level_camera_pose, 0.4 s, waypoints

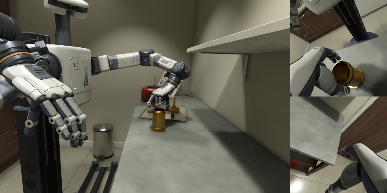R -175 146 345, 0 100 0, 98 0 -20, 96, tips 15 -12 123, 21 106 124, 4 106 125, -13 107 122, -28 104 102. L 77 238 901, 0 100 0, 94 0 35, 75, tips 15 -1 124, 24 -91 125, 6 -92 125, -10 -40 64, -22 -40 57. Base. Camera 1147, 1 19 98, 100 -3 0
R456537336500600500598500480096t500500500i500500500m500500500r500500500l500500500 L519560475500600500594500535075t500500500i500500500m500500500r500500500l500500500 B500500500

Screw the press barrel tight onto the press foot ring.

L519559475500600501530499595074t500499500r500500502l500500502
